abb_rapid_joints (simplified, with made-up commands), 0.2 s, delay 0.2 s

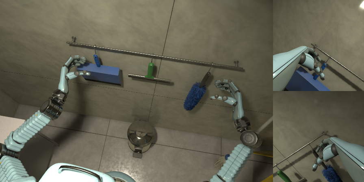R joints 9 54 38 82 100 -61 27, 522 -493 1219, 37 89 -28, 93 -37 5, 57, tips 16 52 128, 25 126 127, 6 126 127, -11 127 122, -27 129 106. L joints 32 51 -24 121 10 -43 124, 603 107 1223, 40 -88 -25, -92 -38 -13, 57, tips 16 -52 128, 25 -126 127, 6 -126 127, -11 -127 122, -28 -129 106. Torso joints 487. Camera 91 -145 2118, 41 1 -91, 5 -100 2
T_ROB_R: MoveAbsJ [8.8,54.3,37.7,81.8,99.8,-60.6,27.2], v10, fine, tool0;
T_ROB_R: g_MoveTo 56.9;
T_ROB_R: Set_thumb [16.2,52.4,128.0];
T_ROB_R: Set_index [24.8,125.6,127.3];
T_ROB_R: Set_middle [6.4,125.9,127.2];
T_ROB_R: Set_ring [-11.2,126.7,122.4];
T_ROB_R: Set_little [-27.4,129.0,106.1];
T_ROB_L: MoveAbsJ [31.6,51.1,-24.0,120.9,10.0,-42.8,124.0], v10, fine, tool0;
T_ROB_L: g_MoveTo 56.9;
T_ROB_L: Set_thumb [16.2,-52.4,128.0];
T_ROB_L: Set_index [24.7,-125.7,127.3];
T_ROB_L: Set_middle [6.3,-125.9,127.2];
T_ROB_L: Set_ring [-11.2,-126.8,122.4];
T_ROB_L: Set_little [-27.5,-129.1,106.3];
Set_torso [486.8];

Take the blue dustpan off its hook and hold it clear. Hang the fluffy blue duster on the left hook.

T_ROB_R: MoveAbsJ [15.1,47.6,37.1,71.1,102.6,-56.8,25.8], v300, fine, tool0;
T_ROB_R: g_MoveTo 57.1;
T_ROB_R: Set_thumb [16.1,52.1,127.2];
T_ROB_R: Set_index [24.8,125.9,127.4];
T_ROB_R: Set_middle [6.4,126.5,127.3];
T_ROB_R: Set_ring [-11.3,126.5,122.4];
T_ROB_R: Set_little [-27.3,128.9,106.1];
T_ROB_L: MoveAbsJ [22.1,34.7,-17.6,111.2,-5.1,-28.0,131.0], v400, fine, tool0;
T_ROB_L: g_MoveTo 57.2;
T_ROB_L: Set_thumb [16.2,-52.2,127.2];
T_ROB_L: Set_index [24.7,-125.9,127.4];
T_ROB_L: Set_middle [6.3,-126.6,127.2];
T_ROB_L: Set_ring [-11.2,-126.6,122.4];
T_ROB_L: Set_little [-27.5,-128.8,106.2];
